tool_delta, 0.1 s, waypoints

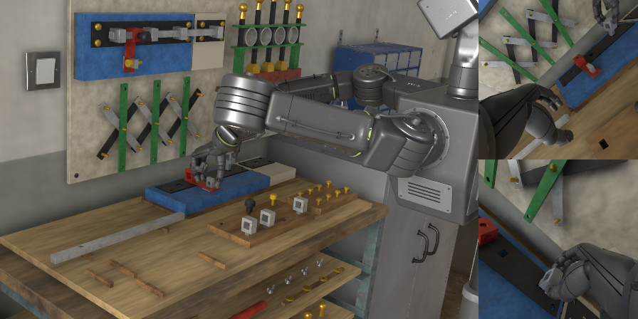R 16 526 1733, 0 100 -1, -77 1 64, 26, tips 13 18 105, 20 57 105, 6 57 106, -8 35 48, -18 35 43. L -31 501 1409, 0 100 0, 76 0 -65, 44, tips 12 -11 105, 20 -67 105, 5 -67 106, -8 -34 55, -18 -33 50. Base. Camera 636, 3 30 95, 100 -9 0

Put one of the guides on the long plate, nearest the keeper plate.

R500500522500500500485t501511498i499495499m500493498r500500500l500500500 L500500500500500500501t500500500i500500500m501500500r500500500l500500500 B500500500
